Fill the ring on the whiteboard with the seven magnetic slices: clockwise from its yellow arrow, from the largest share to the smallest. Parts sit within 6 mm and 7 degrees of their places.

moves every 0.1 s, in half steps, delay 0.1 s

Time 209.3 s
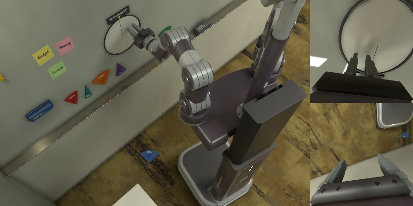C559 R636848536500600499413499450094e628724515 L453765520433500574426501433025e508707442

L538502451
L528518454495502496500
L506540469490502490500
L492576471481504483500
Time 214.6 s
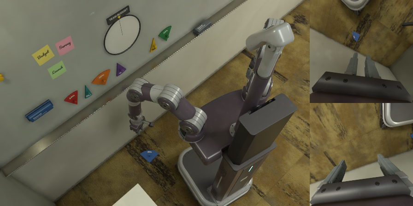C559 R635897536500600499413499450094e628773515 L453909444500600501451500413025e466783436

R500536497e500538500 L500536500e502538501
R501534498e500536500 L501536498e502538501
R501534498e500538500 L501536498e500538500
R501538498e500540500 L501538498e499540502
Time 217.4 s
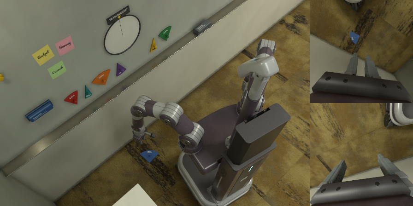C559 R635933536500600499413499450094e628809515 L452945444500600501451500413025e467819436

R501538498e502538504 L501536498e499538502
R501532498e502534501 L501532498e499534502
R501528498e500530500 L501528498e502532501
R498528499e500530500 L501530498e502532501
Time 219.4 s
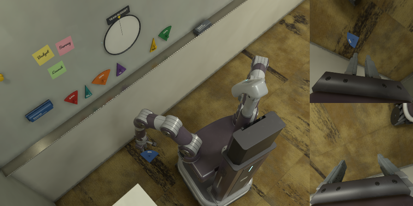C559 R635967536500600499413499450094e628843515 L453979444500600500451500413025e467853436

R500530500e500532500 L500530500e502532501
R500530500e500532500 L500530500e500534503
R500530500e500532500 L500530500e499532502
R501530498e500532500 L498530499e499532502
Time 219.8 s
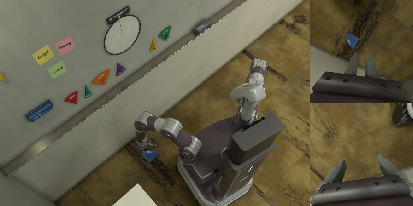C559 R635973536500600499413499450094e628849515 L452985444500600501451500413025e467860436

R501530498e500532500 L501532498e502534501
R500528500e500530500 L501530498e502532501
R500528500e500532500 L500528500e502532501
R500528500e500532500 L498528499e502530501
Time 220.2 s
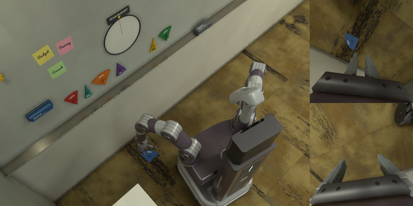C559 R636981536500600499413499450094e628856515 L452993444500600500451500413025e467866436

R500528500e500530500 L500528500e500530503
R498528499e500530500 L500528500e500530503
R498528499e500530500 L500528500e500530503
R501526498e500528500 L501526498e502530501
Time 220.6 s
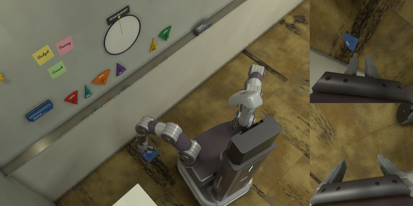C559 R635986536500600499413499450094e628862515 L452998444500600500451500413025e467873436

R501526498e502528501 L501526498e502528501
R500526500e502528501 L500526500e499528502
R500524500e500526500 L498524499e499526502
R500522500e500526500 L500524500e502526501
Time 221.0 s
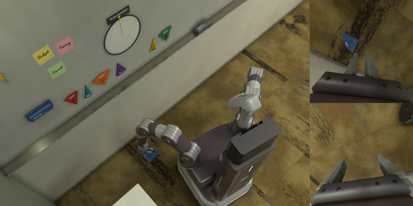C559 R635992536500600499413499450094e628868515 L452999444500600501451500413025e466878436

R500524500e500526500 L500526500e502528501
R500526500e500528500 L500526500e500528503
R501526498e500528500 L500526500e499528502
R500524500e500526500 L500524500e502526501
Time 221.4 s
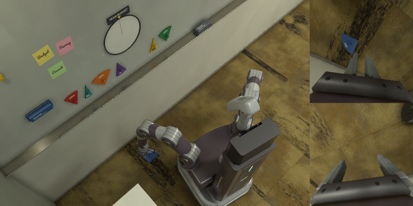C559 R636998536500600499413499450094e628873515 L453999444500600501451500413025e467884436

R500524500e500528500 L501526498e502528501
R500526500e500528500 L498526499e500528500
R501526498e500528500 L498526499e499528502
R500524500e500526500 L500524500e500526503
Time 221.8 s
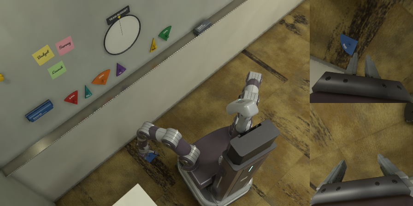C559 R635999536500600499413499450094e628879515 L452999444500600501451500413025e467890436

R500520500e500524500 L501522498e502524501
R500518500e500520500 L500518500e502520501
R500510500e500514497 L500510500e503514500
hold
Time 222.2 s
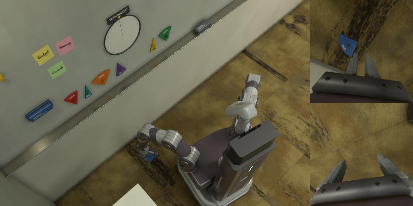C559 R635999536500600499413499450094e628883515 L453999444500600501451500413025e467894436

hold
hold
hold
hold
L502510507500502500500
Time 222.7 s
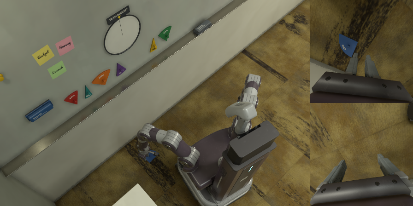C559 R635999536500600499413499450094e628883515 L453999444500600501451500413025e467894436

L505526516500506500500
L508544529500512500500
L511558539500514500500
L511566544500516500500
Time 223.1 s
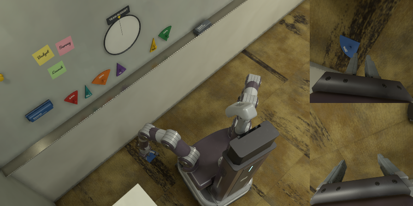C559 R635999536500600499413499450094e628883515 L454999450500600500445500416025e467902441

L513570545500518500500
L511568544500518500500
L513564543500516500500
L510548533502512501500
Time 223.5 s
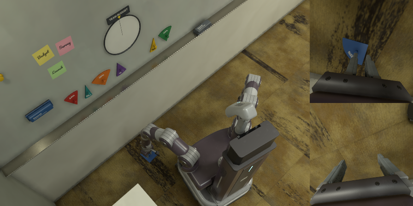C559 R635999536500600499413499450094e628883515 L457999460501600499434500425025e470917448

L507532523502508501500
L503516512
L502504504502502501500
L500500500
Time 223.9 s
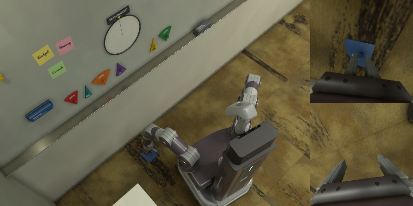C559 R635999536500600499413499450094e628883515 L457999462500600499432500426025e472922450

hold
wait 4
L500498503
hold
hold
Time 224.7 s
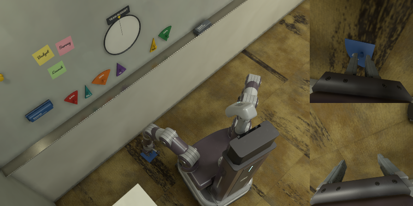C559 R635999536500600499413499450094e628883515 L457999463500600500432500426025e472922450

L500500500
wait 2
L497498500
L496500502
L499512502
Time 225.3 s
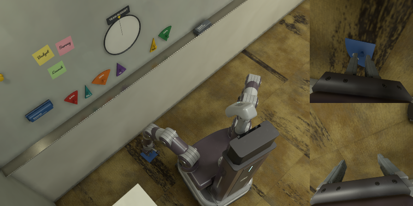C559 R635999536500600499413499450094e628883515 L457999463500600500432500426025e472922450

L500526500
L500532500
L499530502
L500520500
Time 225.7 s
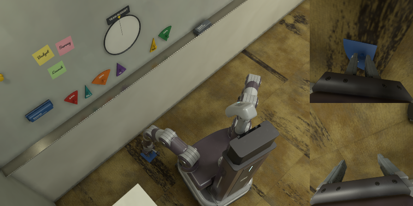C559 R635999536500600499413499450094e628883515 L457999463500600499432500426025e472929450

L500510500
hold
L500500500
L500500500500500500476
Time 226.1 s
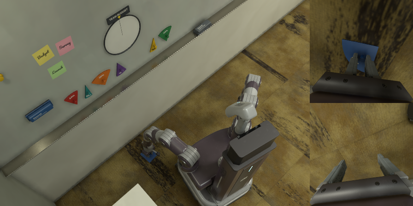C559 R635999536500600499413499450094e628883515 L457999463500600500432500426025e473930450

hold
hold
hold
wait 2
L501496498
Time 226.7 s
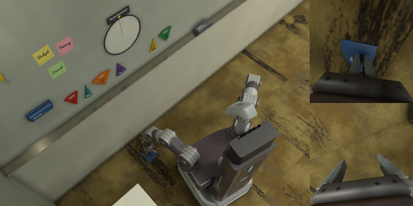C559 R635999536500600499413499450094e628883515 L457999463500600499432499426014e473931450

L501484498
L500470500
L499456502
L500444500
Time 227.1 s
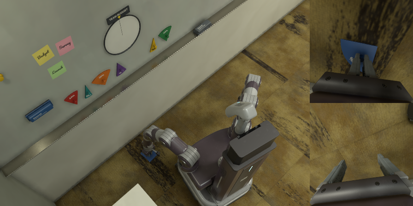C559 R635999536500600499413499450094e628883515 L457999463500600500432500426014e472925450

L500424500
L500410500
L500416500
L500436500
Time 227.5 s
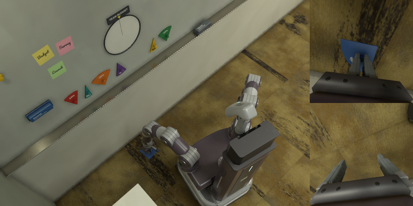C559 R635999536500600499413499450094e628883515 L457999463499600500432499426014e472908450

L500466500
hold
hold
hold
L504484495
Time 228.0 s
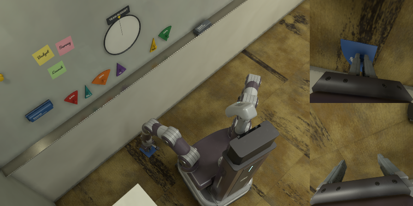C559 R635999536500600499413499450094e628883515 L457999463500600499432500426014e472904450

L509466489500498500500
L513442483500496500500
L519426479501496498500
L521418476500494497500
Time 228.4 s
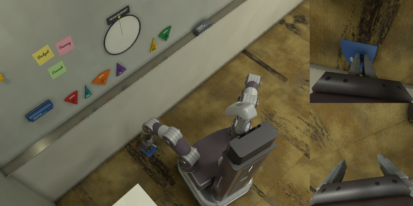C559 R635999536500600499413499450094e628883515 L460999460500600500434500425014e474893447

L521422476498494499500
L517436481
L513454487500498500500
L505478494
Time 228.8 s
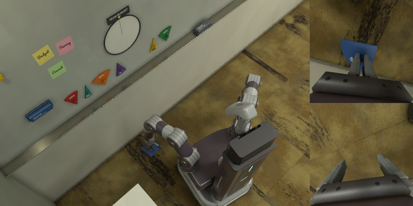C559 R635999536500600499413499450094e628883515 L463999456500600500436500423014e478880444

hold
L500498500
hold
hold
R501494498 L500496500
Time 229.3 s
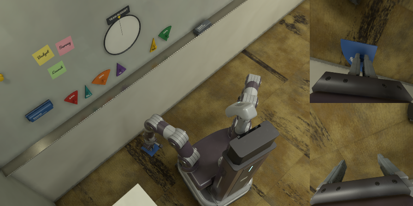C559 R635999536500600499413499450094e628883515 L463999456500600500436500423014e478879443

R501488498e500490500 L500488500e500490500
R498478499e500480500 L500478500e499480502
R500470500e499472502 L501470498e499472502
R500464500e502466501 L501464498e499466502
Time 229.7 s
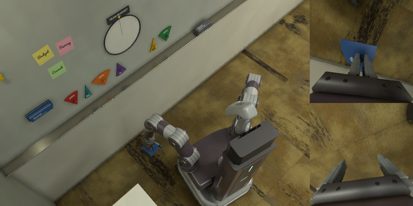C559 R635999536500600499413499450094e628879514 L463999456500600500436500423014e478875443

R500458500e500460500 L498458499e500460500
R500450500e498454499 L498450499e501454498
R500446500e500448497 L500446500e502450497
R500448497e500450500 L501448498e501452498
